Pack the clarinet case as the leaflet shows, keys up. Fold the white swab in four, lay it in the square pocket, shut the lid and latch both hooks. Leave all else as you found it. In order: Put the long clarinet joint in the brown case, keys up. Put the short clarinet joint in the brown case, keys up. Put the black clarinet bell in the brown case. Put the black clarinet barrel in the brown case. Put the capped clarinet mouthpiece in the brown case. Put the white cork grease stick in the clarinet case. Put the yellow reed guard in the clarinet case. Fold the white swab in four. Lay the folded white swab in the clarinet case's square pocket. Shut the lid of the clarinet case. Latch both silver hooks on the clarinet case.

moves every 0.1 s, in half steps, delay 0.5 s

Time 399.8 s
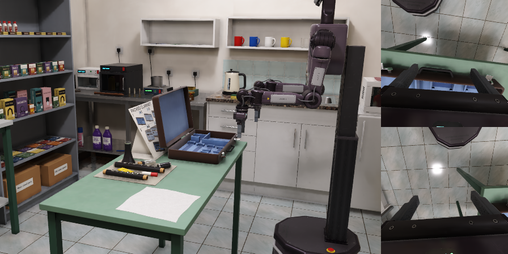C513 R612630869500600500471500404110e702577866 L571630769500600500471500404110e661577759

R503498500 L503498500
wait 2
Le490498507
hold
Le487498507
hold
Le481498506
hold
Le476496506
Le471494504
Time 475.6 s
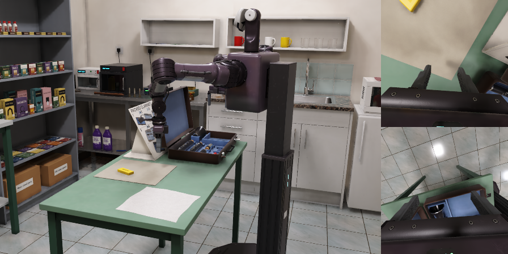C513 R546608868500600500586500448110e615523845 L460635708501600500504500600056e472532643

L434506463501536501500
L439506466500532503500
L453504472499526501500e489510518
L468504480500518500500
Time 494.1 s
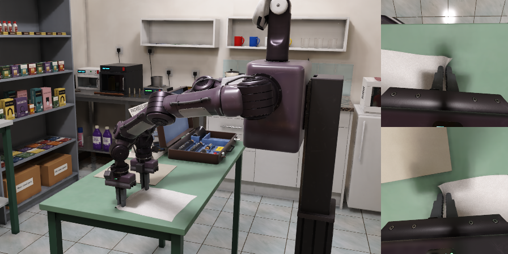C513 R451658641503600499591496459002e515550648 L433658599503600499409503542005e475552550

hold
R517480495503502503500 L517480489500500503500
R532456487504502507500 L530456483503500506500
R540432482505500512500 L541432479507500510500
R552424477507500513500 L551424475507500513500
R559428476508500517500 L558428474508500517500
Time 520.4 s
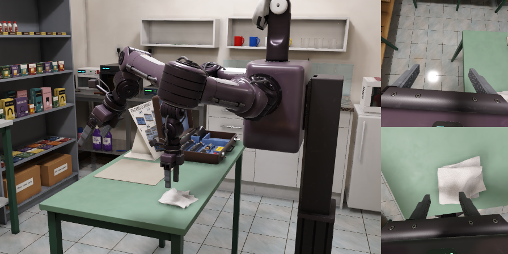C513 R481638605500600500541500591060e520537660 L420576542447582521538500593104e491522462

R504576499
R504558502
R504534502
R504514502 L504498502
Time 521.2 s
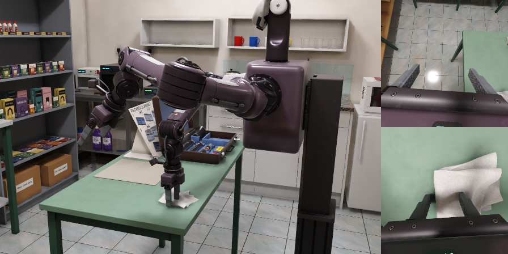C513 R482657605502600503541497591060e517547654 L420577542447582521538500593104e491522462

hold
R504504502500500500493
hold
R504504502500500500493
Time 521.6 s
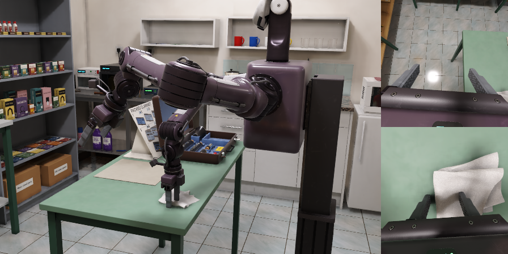C513 R482658605501600503541497591060e517548654 L420577542447582521538500593104e491522462

hold
R504504499497500500493
hold
R504504499500500500493
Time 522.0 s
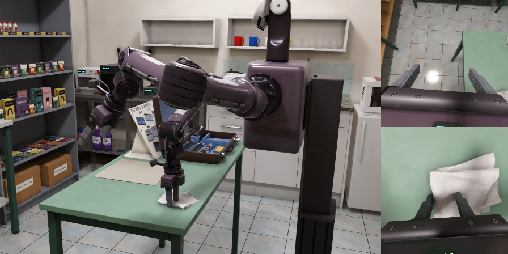C513 R482658605501600503541496591046e517548653 L420577542447582521538500593104e491522462

hold
R503504500497500500493
R503504500497500500500
R504506499499500501493
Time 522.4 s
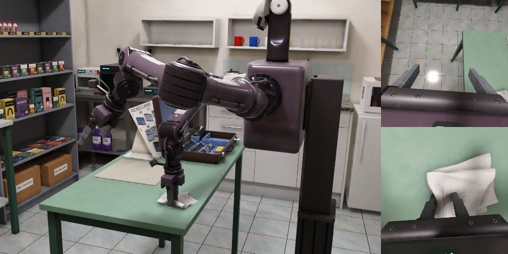C513 R482658605501600503541496591033e517548653 L420577542447582521538500593104e491522462

hold
R504506499499500499494
hold
R504506502500500500496
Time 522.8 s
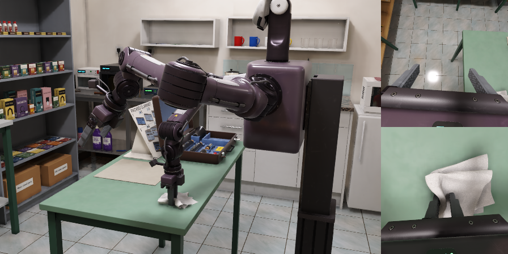C513 R482658605502600504541496591020e517548653 L420577542447582521538500593104e491522462

hold
hold
hold
R508486509497500500497
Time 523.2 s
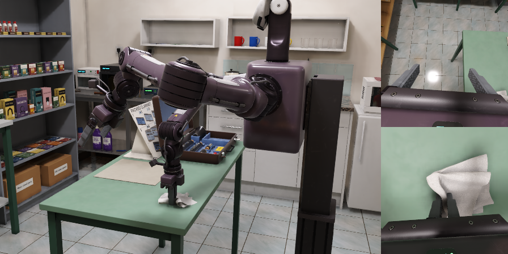C513 R481658605502600503541496591010e516548653 L420577542447582521538500593104e491522462

R512464516
R513442523496500501497
R514428528496500501500
R518420535497500503500e528448545 Le497498503
R521418541499500501500e533444545
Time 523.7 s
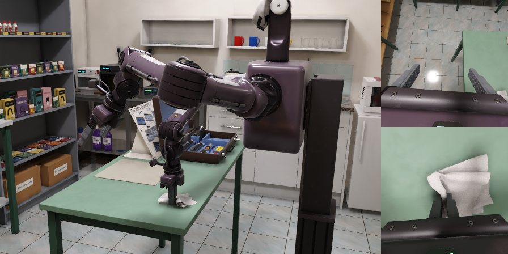C513 R481658605501600504541496591009e516548653 L420577542447582521538500593104e491522462

R522420548
R520426555
R516432562
R510442573
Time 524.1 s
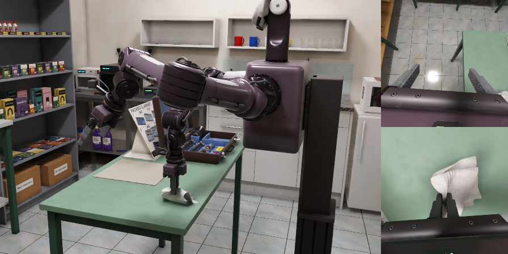C513 R484647610501600501541499591008e521541662 L420577542447582521538500593104e491522462

R499456582500498500500
R491470587
R486480591501498499500
R485484593501496499500e526490514
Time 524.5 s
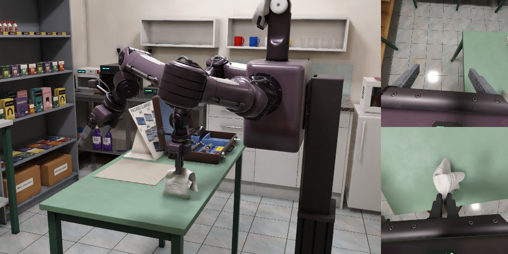C513 R488629620500600500541500591008e530529672 L420577542447582521538500593104e491522462

R483486591e525488512
R482486590500498500500e519492509
R484486586e515496508
R485488579500498500500e508496503
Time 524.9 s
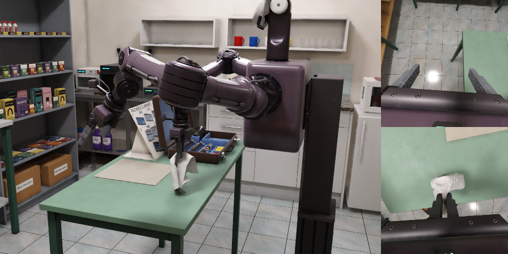C513 R488619637500600500541500591008e542524681 L420577542447582521538500593104e491522462

R489490562
R493492542
R499496520
R501498504
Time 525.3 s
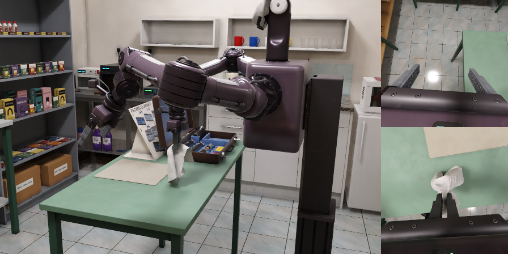C513 R483616660500600500538500592008e549522685 L420577542447582521538500593104e491522462

hold
hold
hold
hold
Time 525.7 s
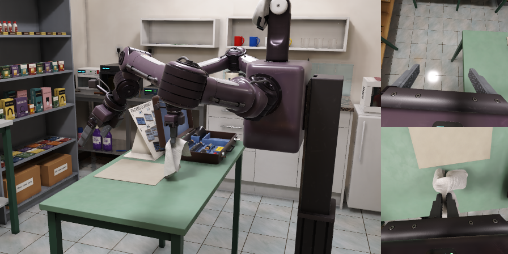C513 R481614671500600499538500593008e550521685 L420577542447582521538500593104e491523462

hold
R504500499
hold
hold
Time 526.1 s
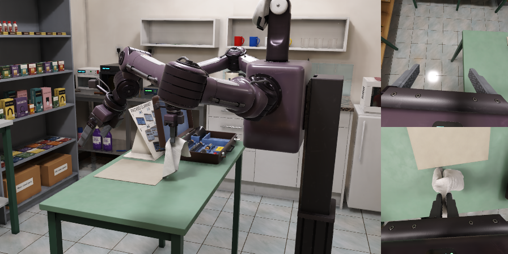C513 R481614672500600500538500593008e550521685 L420577542447582521538500593104e491523462

hold
hold
hold
hold
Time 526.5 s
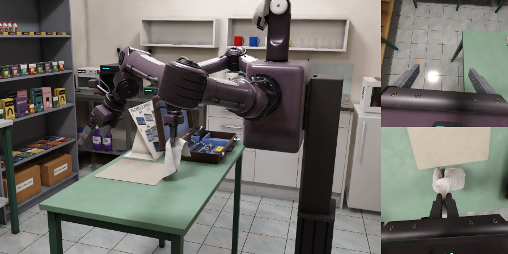C513 R481614672500600500538500593008e550521685 L420577542447582521538500593104e491523462

hold
hold
hold
hold
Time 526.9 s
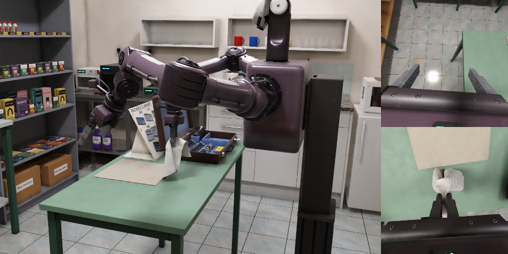C513 R481614672500600500538500593008e550521685 L420577542447582521538500593104e491523462

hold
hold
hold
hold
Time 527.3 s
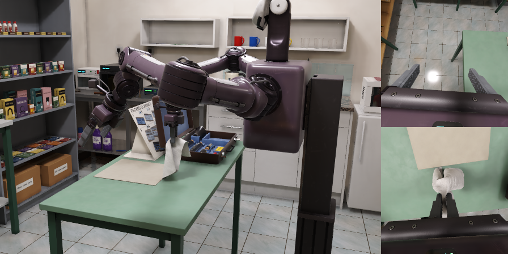C513 R481614672500600500538500593008e550521685 L420577542447582521538500593104e491523462

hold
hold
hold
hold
